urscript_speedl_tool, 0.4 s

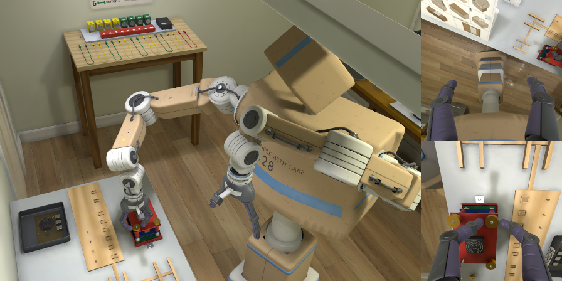R -197 1180 989, 0 100 0, -92 0 -38, 28, tips 0 -23 146, 0 22 147. L 106 862 757, 0 100 0, -74 0 67, 126, tips 0 75 146, 0 -74 147. Base. Camera 2095, 3 62 78, 100 -5 0

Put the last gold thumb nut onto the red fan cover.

speedl(in_tool([0.000, 0.000, -0.014, 0.00, 0.00, 0.00]), a=5) # right
rq_move(188) # right
set_thumb([0.000, 0.000, 0.000]) # right
set_index([0.000, 0.000, 0.000]) # right
speedl(in_tool([0.000, 0.000, 0.000, 0.00, 0.00, 0.00]), a=5) # left
rq_move(0) # left
set_thumb([0.000, 0.000, 0.000]) # left
set_index([0.000, 0.000, 0.000]) # left
set_base([0.000, 0.000, 0.000])
